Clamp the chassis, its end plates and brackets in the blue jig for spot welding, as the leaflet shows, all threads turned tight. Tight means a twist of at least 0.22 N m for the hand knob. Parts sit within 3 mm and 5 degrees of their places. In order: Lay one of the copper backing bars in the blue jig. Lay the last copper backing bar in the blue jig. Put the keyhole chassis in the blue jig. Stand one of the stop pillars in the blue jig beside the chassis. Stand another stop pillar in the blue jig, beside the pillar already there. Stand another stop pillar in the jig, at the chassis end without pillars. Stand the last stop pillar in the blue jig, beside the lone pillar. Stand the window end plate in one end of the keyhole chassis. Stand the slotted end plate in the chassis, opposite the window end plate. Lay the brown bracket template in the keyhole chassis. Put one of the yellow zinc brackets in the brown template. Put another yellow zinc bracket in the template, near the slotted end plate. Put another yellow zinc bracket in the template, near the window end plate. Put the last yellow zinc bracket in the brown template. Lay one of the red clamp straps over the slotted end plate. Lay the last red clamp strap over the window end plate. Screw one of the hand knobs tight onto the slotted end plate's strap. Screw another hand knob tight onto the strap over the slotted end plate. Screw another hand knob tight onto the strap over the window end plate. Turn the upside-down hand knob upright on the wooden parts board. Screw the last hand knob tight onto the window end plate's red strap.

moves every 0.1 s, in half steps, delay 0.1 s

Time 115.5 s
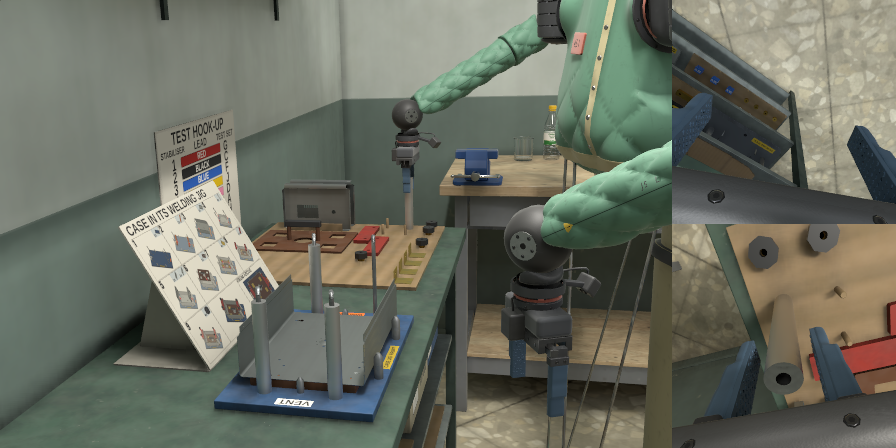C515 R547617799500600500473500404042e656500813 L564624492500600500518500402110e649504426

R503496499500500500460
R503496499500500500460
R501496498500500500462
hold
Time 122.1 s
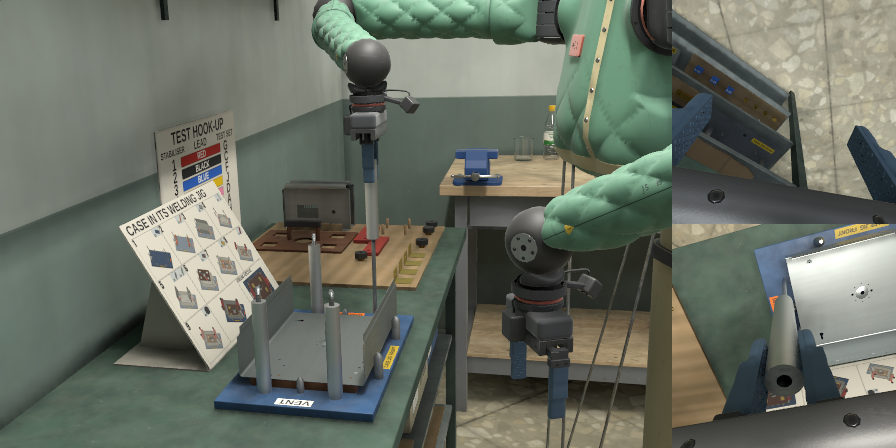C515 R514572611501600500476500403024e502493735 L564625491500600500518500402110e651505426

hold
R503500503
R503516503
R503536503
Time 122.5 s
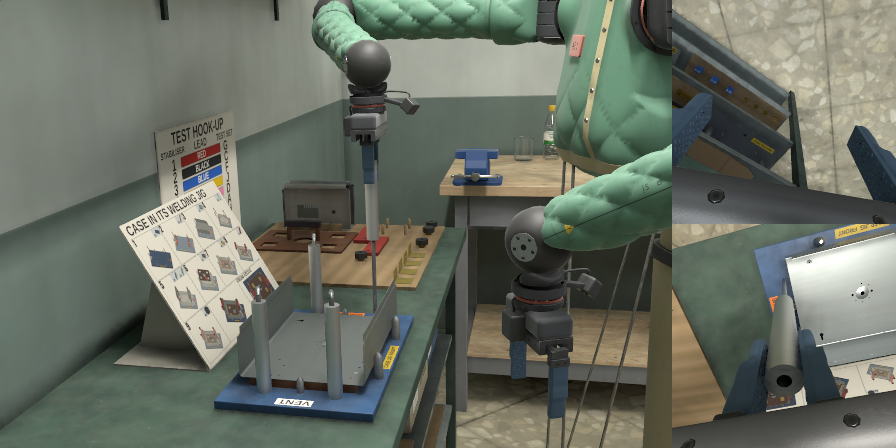C515 R514572611501600500476500403024e502493735 L564625491500600500518500402110e651505426

R501558503502500501500
R501574503e492542477
R503580503e494542480
R503582503e495546481
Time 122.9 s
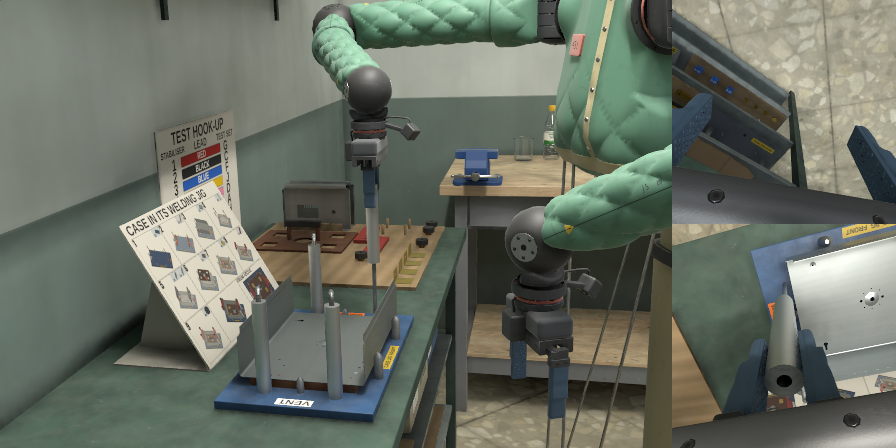C515 R514586611501600500476500403024e501500734 L564625491500600500518500402110e650504426

R503582503e496550479
R502576505e498548484
R502566505502500501500e497542486
R502554505e498536484
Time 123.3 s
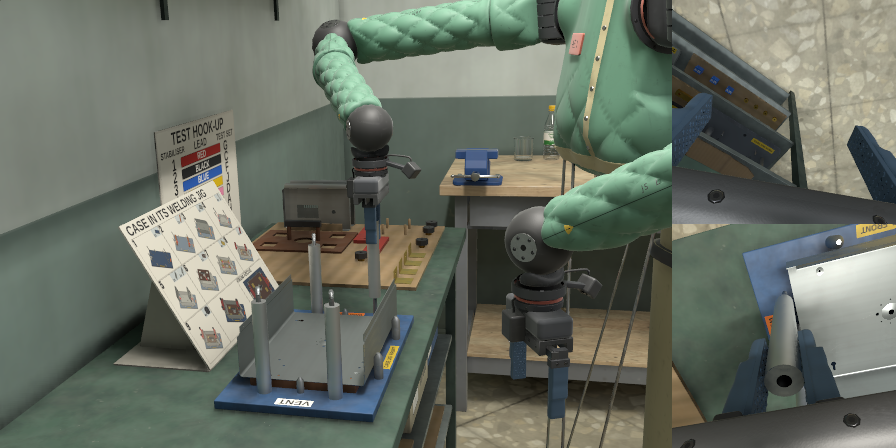C515 R514603611500600500476500403024e501509731 L564625491500600500518500402110e650504426

R503540503e496524483
R503532503e496520483
R501528503e497518488
R500522504e497514486
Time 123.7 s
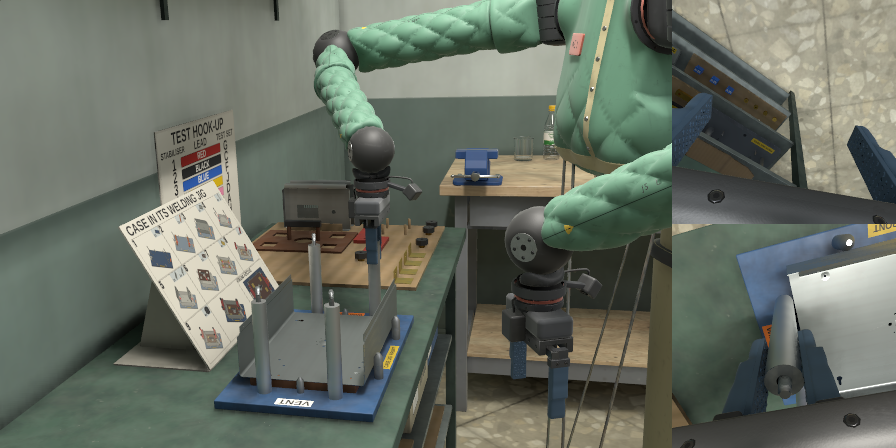C515 R514612611500600500476500403024e501515730 L564625491500600500518500402110e650504426

R500512504
hold
hold
R501496503500500500500
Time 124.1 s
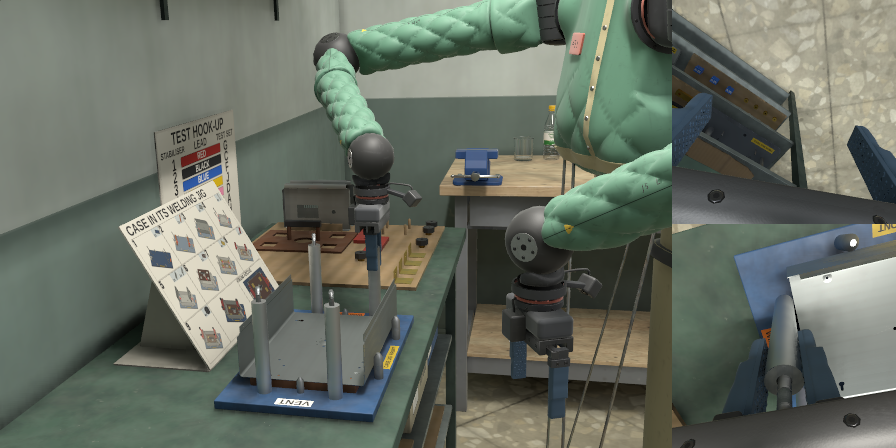C515 R514615611500600500476500403024e501517729 L564625491500600500518500402110e650504426

hold
hold
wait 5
R501498503500500500512
hold
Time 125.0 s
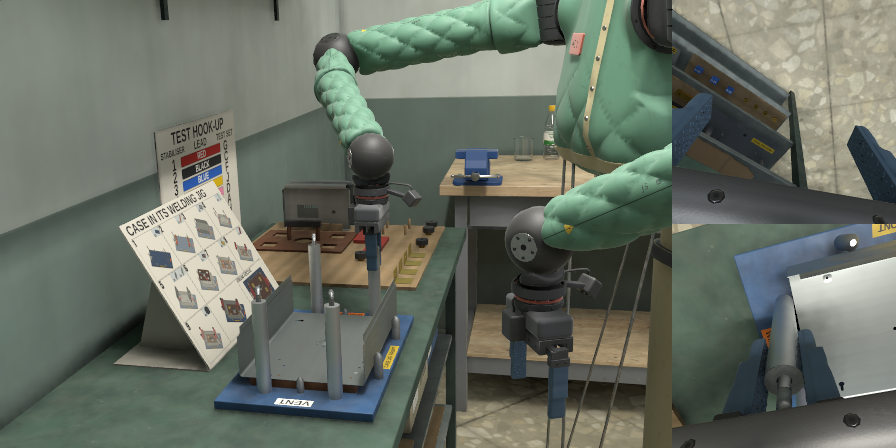C515 R514615611500600500476500403024e501517729 L564625491500600500518500402110e650504426

hold
hold
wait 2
R503478503
R503454503
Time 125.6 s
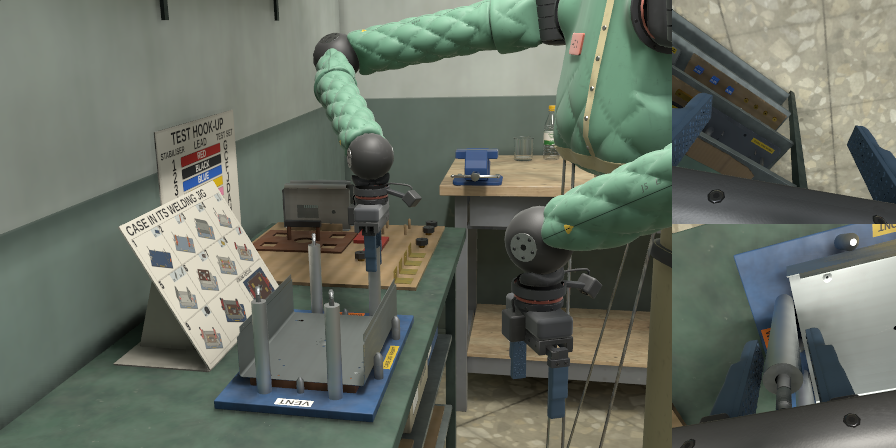C515 R514615611500600500476501403036e501517729 L564625491500600500518500402110e650504426

R503424503
R501404507e497446507
R501408522e503444523
R498424545e514452543
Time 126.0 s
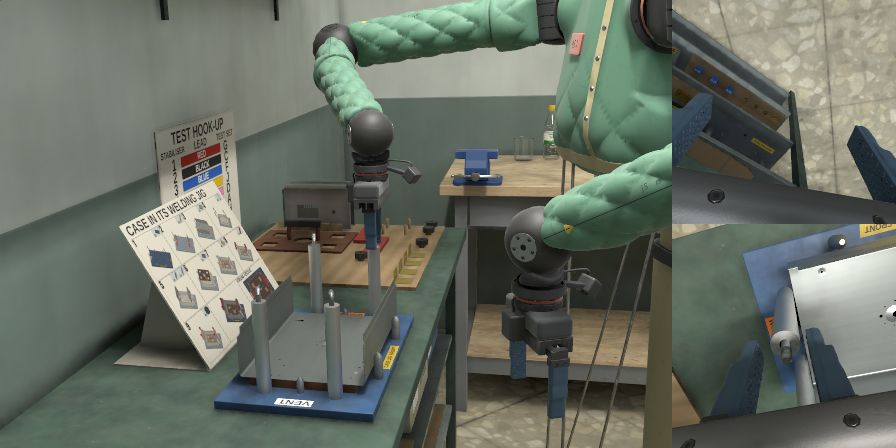C515 R514601612500600500476500403036e501509732 L564625491500600500518500402110e650504426

R495456583
R493484611
R493500628e563490612
R491502631
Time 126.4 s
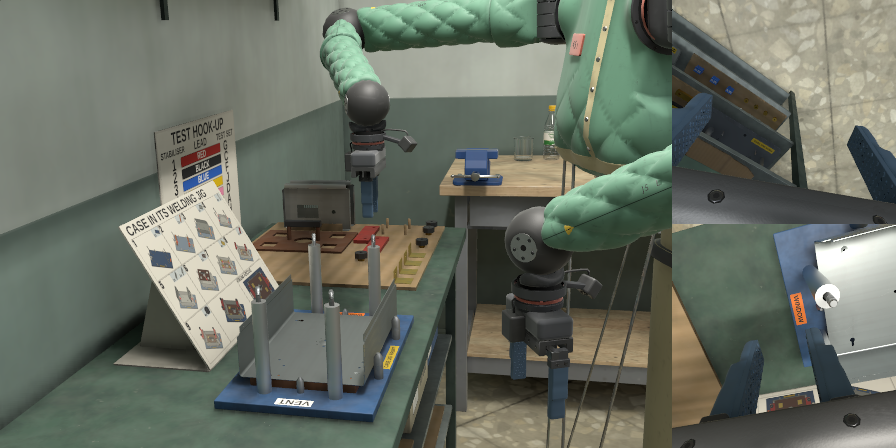C515 R513591627500600500476500403036e509502749 L564625491500600500518500402110e650504426

R492500629
R493502628e585494605
R492502629e593492602
R490502633e601490598
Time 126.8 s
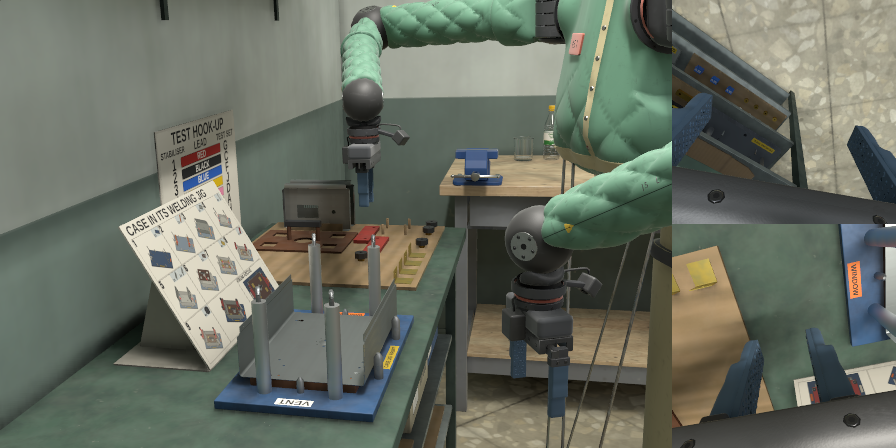C515 R512592654500600500476500403036e528500774 L564624491500600500518500402110e650504426

R493504632
R492502634
R492502634
R490502633
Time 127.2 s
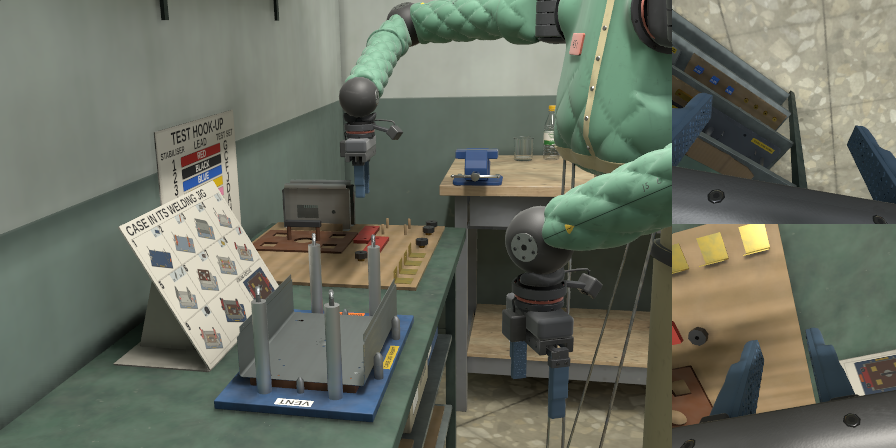C515 R511592681500600500476500403036e553499794 L564625491500600500518500402110e650504426

R491502631
R490502633
R493502632
R492502629502502501500
